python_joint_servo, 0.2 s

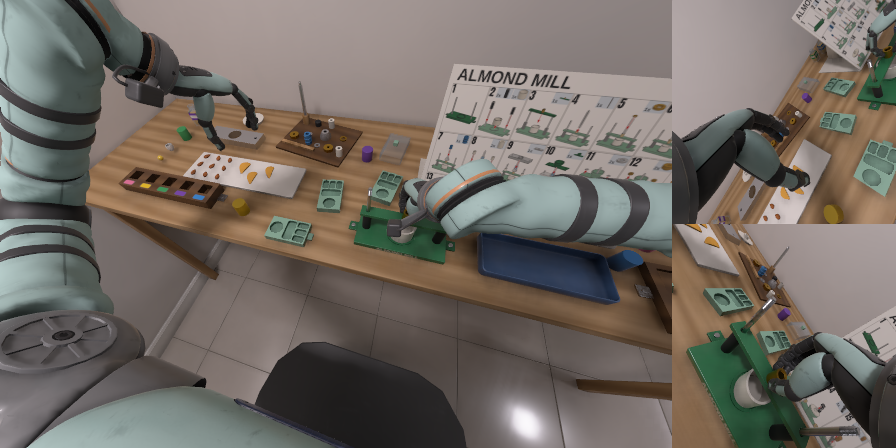R joints 88 46 -70 126 77 -101 112, 460 -16 94, 5 1 -100, 94 33 5, 11, tips 13 28 104, 19 51 105, 6 52 105. L joints 45 71 10 125 126 -125 71, 445 302 242, 0 0 -100, -94 34 0, 55, tips 12 -5 105, 20 -73 106, 6 -73 105. Torso joints 184. Base. Head 17 46. Camera 173 25 469, 51 21 -84, 29 -96 -6
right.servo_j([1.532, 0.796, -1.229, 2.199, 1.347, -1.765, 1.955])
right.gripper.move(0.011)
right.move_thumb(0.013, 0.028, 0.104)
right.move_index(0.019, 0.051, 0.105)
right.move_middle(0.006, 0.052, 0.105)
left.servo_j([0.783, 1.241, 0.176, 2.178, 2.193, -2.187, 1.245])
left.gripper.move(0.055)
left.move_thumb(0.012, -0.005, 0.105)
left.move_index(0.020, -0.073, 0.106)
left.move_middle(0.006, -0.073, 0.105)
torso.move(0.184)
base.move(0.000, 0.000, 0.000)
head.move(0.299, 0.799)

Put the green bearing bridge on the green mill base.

right.servo_j([1.525, 0.792, -1.234, 2.197, 1.335, -1.762, 1.955])
right.gripper.move(0.000)
right.move_thumb(0.013, 0.029, 0.104)
left.gripper.move(0.056)
left.move_thumb(0.012, -0.006, 0.105)
